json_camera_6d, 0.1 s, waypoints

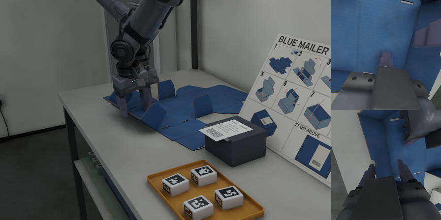R -95 -9 1225, 7 80 59, 81 -40 44, 66. L -55 -9 1330, 22 97 12, -83 25 -50, 0. Base. Camera 511, -4 -92 -38
{"right": {"position": [-0.095, -0.009, 1.225], "rotation": [-0.587, -0.443, 0.677, 0.806, -0.396, 0.440], "gripper": 0.066}, "left": {"position": [-0.055, -0.009, 1.330], "rotation": [0.517, -0.009, -0.856, -0.828, 0.247, -0.503], "gripper": 0.000}, "base": [0.000, 0.000, 0.000]}

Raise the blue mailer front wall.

{"right": {"position": [-0.090, -0.017, 1.243], "rotation": [-0.550, -0.594, 0.587, 0.827, -0.289, 0.482], "gripper": 0.065}, "left": {"position": [-0.055, 0.002, 1.334], "rotation": [0.522, -0.006, -0.853, -0.825, 0.248, -0.507], "gripper": 0.000}, "base": [0.000, 0.001, 0.000]}
